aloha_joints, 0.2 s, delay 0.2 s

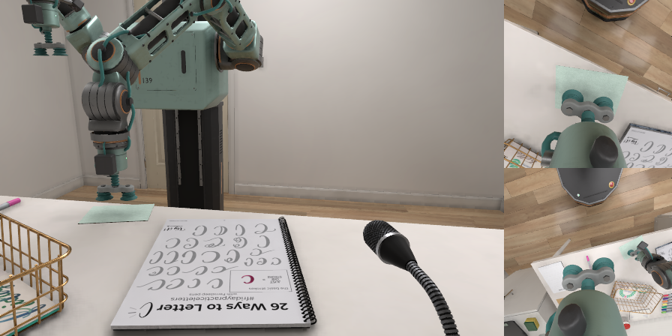R joints 146 21 56 111 61 -44 -4, 453 -135 313, 0 0 -100, 0 100 0, 40. L joints 111 -2 34 80 36 -30 7, 587 75 33, 0 0 -100, -19 98 0, 40. Torso joints 592. Camera 1171 437 264, -96 -15 -26, -15 99 1
[1.942, -0.043, 0.593, 1.398, 0.620, -0.517, 0.129, 1.00, 2.544, 0.364, 0.986, 1.943, 1.072, -0.769, -0.065, 1.00, 0.592]

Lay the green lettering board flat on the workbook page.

[1.873, -0.045, 0.587, 1.365, 0.617, -0.472, 0.113, 0.00, 2.544, 0.364, 0.986, 1.944, 1.072, -0.769, -0.064, 1.00, 0.592]
